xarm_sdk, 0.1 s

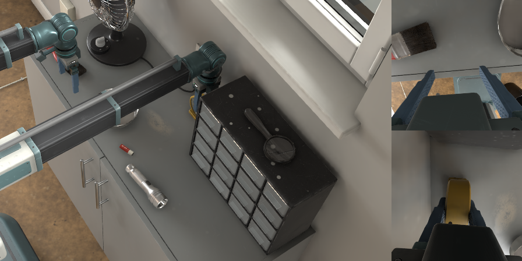R 883 -129 68, 0 0 -100, -100 1 0, 35. L 568 169 68, 0 0 -100, 0 -100 0, 80. Camera 62 -982 1616, 40 41 -82, 82 -57 11
right.set_servo_cartesian([883.2, -129.4, 67.9, -179.9, 0.0, -90.5])
right.set_gripper_position(369)
left.set_servo_cartesian([567.6, 169.5, 68.3, 180.0, 0.1, 0.0])
left.set_gripper_position(850)

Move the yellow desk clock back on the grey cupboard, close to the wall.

right.set_servo_cartesian([883.9, -129.3, 67.8, -179.9, 0.0, -90.5])
right.set_gripper_position(656)
left.set_servo_cartesian([567.4, 169.5, 68.5, 180.0, 0.0, 0.0])
